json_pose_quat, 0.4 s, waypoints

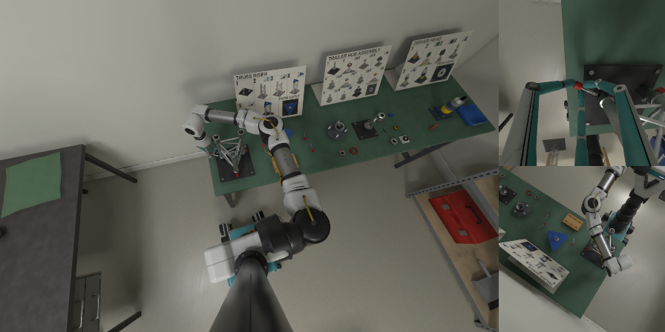R 567 41 851, -7 -11 -99, -55 -83 13, 14, tips 0 -21 200, 8 4 200, -9 3 199. Base. Camera 57 -21 1867, 34 -11 -93, -31 -95 0
{"arm": {"position": [0.567, 0.041, 0.851], "rotation": [0.062, 0.955, -0.289, -0.019], "gripper": 0.014, "thumb": [0.000, -0.021, 0.200], "index": [0.008, 0.004, 0.200], "middle": [-0.009, 0.003, 0.199]}, "base": [0.000, 0.000, 0.000]}

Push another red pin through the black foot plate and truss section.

{"arm": {"position": [0.560, 0.031, 0.850], "rotation": [0.055, 0.957, -0.285, -0.020], "gripper": 0.001, "thumb": [0.000, -0.019, 0.199], "index": [0.000, 0.000, 0.197], "middle": [0.000, 0.000, 0.196]}}
